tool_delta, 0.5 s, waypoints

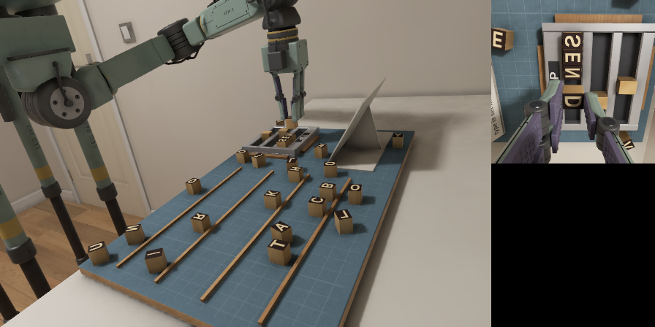R 70 197 723, 0 100 0, -85 -1 52, 21. Base. Camera 295, -6 39 92, 99 16 0

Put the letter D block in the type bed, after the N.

R500498514501500501490
